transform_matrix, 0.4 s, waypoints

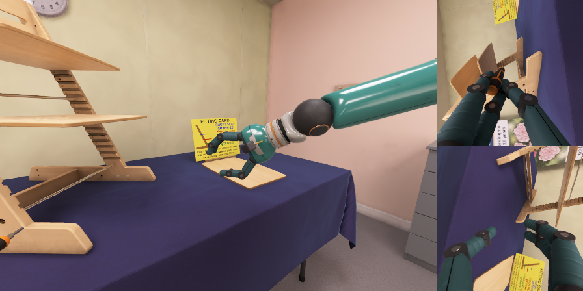R 485 -387 222, 83 25 -50, 47 15 87, 46, tips 0 -32 145, 12 31 147, -12 32 146. L 476 31 162, 85 -53 -2, 8 16 -98, 0, tips 0 -9 148, 12 -37 158, -12 -12 156. Base. Head -46 12. Camera 174 -66 355, 68 -70 -20, -72 -70 0
right matrix: -0.295 0.471 0.831 0.485 0.955 0.153 0.252 -0.387 -0.009 0.869 -0.495 0.222; gripper: 0.046; thumb: 0.000 -0.032 0.145; index: 0.012 0.031 0.147; middle: -0.012 0.032 0.146
left matrix: -0.525 0.075 0.848 0.476 -0.832 0.161 -0.530 0.031 -0.176 -0.984 -0.022 0.162; gripper: 0.000; thumb: 0.000 -0.009 0.148; index: 0.012 -0.037 0.158; middle: -0.012 -0.012 0.156
base: 0.000 0.000 0.000
head: -0.797 0.204

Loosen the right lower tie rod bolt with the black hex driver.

right matrix: -0.295 0.471 0.831 0.485 0.955 0.152 0.253 -0.388 -0.008 0.869 -0.495 0.221; middle: -0.012 0.031 0.146
left matrix: -0.525 0.076 0.848 0.476 -0.832 0.162 -0.530 0.030 -0.177 -0.984 -0.022 0.162; thumb: 0.000 -0.043 0.119; index: 0.012 0.025 0.140; middle: -0.012 -0.008 0.155
base: 0.008 0.010 -0.014
head: -0.795 0.204
